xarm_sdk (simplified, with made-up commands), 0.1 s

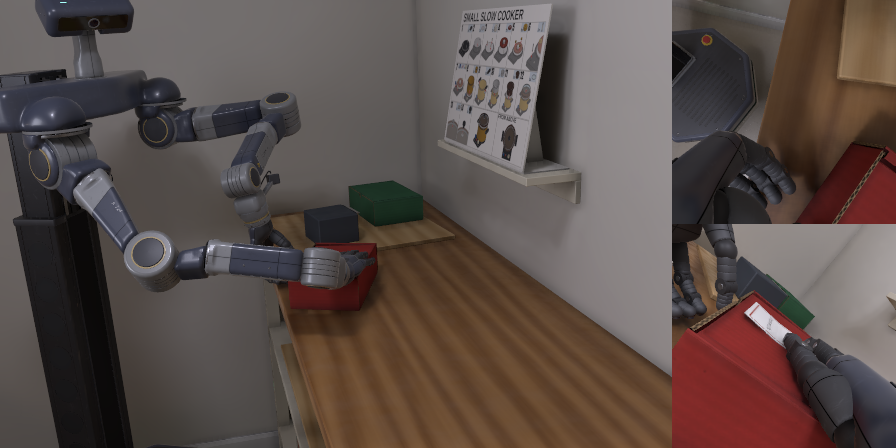R 591 -64 872, 2 46 -89, 1 89 46, 29, tips 55 104 74, 27 143 97, 4 154 102, -18 145 97, -39 121 88. L 461 18 899, 75 -2 -67, 62 -35 70, 24, tips 14 -27 124, 21 -67 125, 4 -67 125, -13 -67 121, -27 -70 109. Base. Camera 933 -1383 1421, -25 93 -28, 97 24 -6
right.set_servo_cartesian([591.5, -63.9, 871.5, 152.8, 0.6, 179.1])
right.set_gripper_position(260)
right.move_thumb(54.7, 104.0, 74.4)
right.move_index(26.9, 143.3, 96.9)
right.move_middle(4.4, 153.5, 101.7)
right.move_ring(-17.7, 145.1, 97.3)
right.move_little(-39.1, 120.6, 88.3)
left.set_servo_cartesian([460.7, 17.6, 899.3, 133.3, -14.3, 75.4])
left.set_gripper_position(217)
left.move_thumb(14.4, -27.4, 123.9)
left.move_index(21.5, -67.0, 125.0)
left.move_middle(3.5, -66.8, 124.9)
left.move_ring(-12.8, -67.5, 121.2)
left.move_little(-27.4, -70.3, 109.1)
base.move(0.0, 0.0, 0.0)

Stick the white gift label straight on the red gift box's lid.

right.set_servo_cartesian([578.0, -65.6, 858.3, 154.8, 0.0, 178.6])
right.set_gripper_position(129)
right.move_thumb(54.4, 103.9, 74.5)
right.move_index(26.6, 138.7, 101.8)
right.move_middle(4.4, 145.5, 110.1)
right.move_ring(-17.7, 142.2, 100.2)
right.move_little(-39.7, 122.8, 85.1)
left.set_servo_cartesian([464.1, 17.6, 896.9, 133.4, -14.2, 75.3])
left.set_gripper_position(230)
left.move_thumb(14.5, -26.8, 124.0)
left.move_index(21.4, -67.3, 124.8)
left.move_middle(3.5, -66.5, 124.7)
left.move_ring(-12.8, -67.6, 121.3)
left.move_little(-27.3, -70.1, 109.1)
